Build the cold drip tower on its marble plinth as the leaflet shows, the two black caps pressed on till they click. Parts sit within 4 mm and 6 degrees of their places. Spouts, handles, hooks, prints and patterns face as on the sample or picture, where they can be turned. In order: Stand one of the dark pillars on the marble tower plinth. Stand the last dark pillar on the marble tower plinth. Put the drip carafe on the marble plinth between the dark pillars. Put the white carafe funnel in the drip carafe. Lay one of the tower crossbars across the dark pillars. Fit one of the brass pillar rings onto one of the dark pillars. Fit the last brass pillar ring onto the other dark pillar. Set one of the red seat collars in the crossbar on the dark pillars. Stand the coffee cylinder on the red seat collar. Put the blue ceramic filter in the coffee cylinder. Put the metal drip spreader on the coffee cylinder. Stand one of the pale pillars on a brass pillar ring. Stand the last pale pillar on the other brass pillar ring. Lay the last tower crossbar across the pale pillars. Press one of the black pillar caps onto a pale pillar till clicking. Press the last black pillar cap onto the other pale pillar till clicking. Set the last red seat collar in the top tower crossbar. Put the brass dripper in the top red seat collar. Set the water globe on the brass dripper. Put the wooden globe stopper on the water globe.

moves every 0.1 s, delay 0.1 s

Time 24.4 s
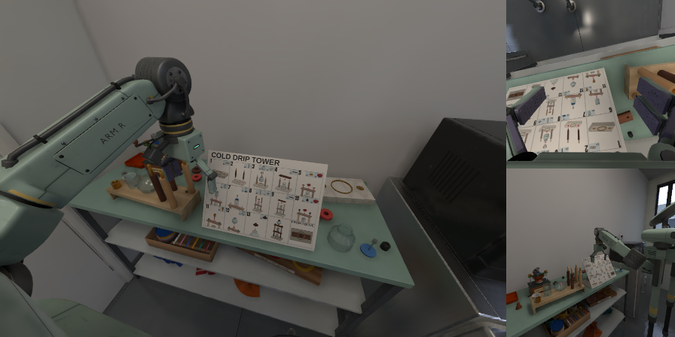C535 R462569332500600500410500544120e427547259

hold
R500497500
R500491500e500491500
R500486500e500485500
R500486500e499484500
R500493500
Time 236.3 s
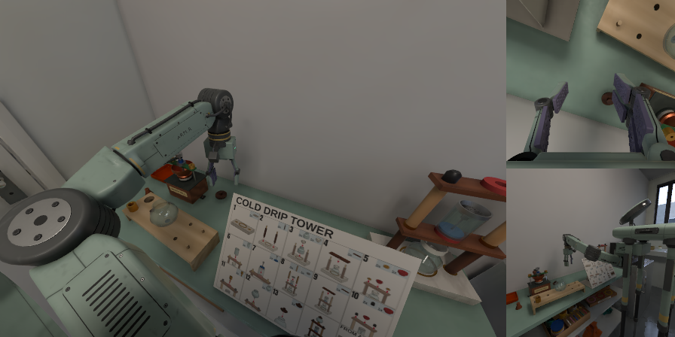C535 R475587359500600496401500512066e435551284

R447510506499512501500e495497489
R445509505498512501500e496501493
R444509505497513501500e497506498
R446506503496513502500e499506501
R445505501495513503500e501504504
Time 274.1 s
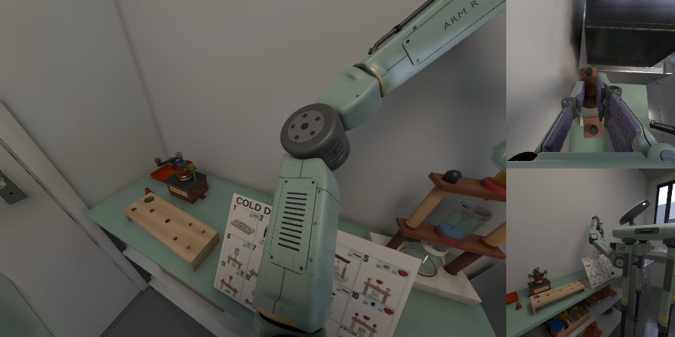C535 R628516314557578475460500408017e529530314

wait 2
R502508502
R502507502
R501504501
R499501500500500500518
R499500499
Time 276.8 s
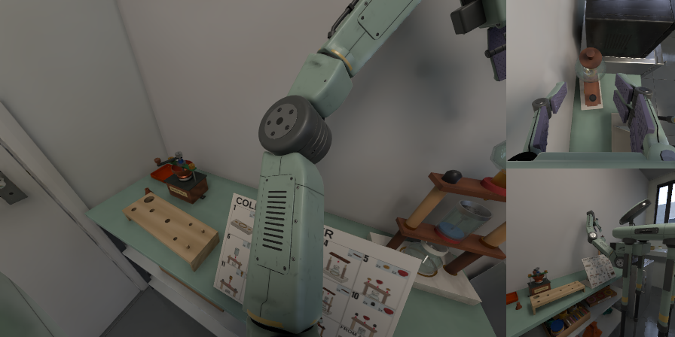C535 R607504322557578475460500408070e519526313

hold
hold
hold
hold
hold
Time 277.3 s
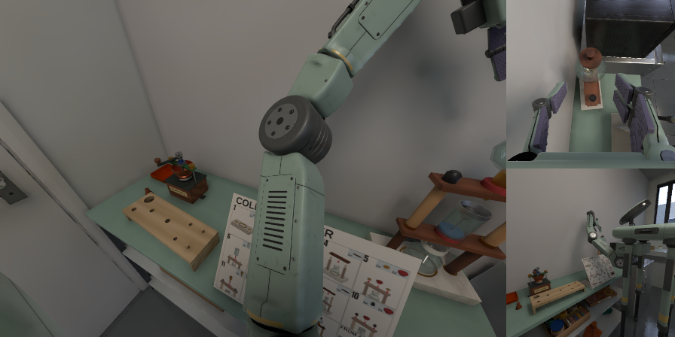C535 R607504322557578475460500409070e520526313

hold
hold
hold
hold
hold
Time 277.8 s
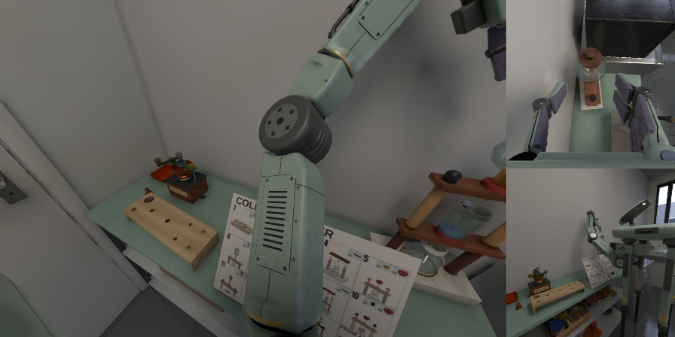C535 R607504322557578475460500409070e520526313

done
